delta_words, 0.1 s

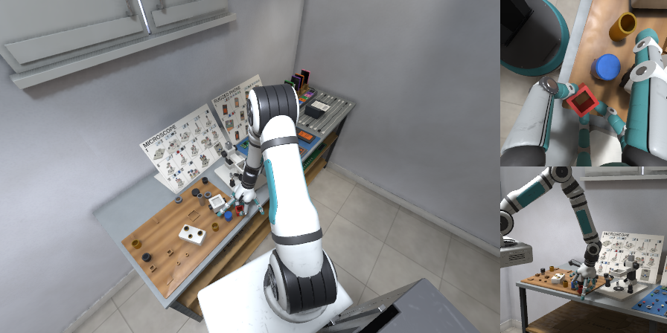R -47 869 494, -25 94 -24, -27 18 95, 37, tips 0 -27 145, 105 -34 136, 14 22 145, -15 22 146, -103 -33 137. Base. Camera 904, 0 75 66, 100 0 0

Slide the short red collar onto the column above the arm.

R right 0 close 15t500519490i494502504m492485492r508484492l506502504 B500500500
